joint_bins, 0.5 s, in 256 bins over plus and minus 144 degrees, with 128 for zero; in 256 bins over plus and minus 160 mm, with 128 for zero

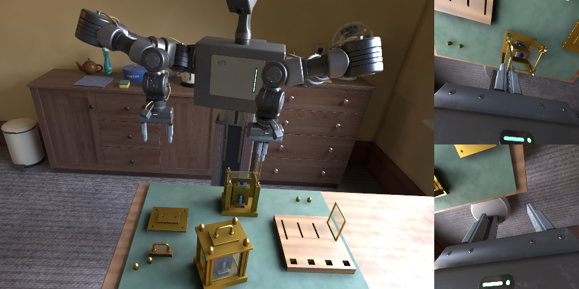R joints 118 37 -113 135 -70 11 -6, 399 -239 238, 0 0 -100, 20 -98 0, 80. L joints 115 21 -109 126 -68 13 25, 421 142 242, 0 -1 -100, 21 -98 1, 3. Torso joints 750. Base. Camera 1280 122 765, -86 -13 -50, -19 98 7

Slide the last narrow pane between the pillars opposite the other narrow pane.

128 128 128 128 128 128 128 186 121 126 124 126 130 119 127 0 128 128 128 128
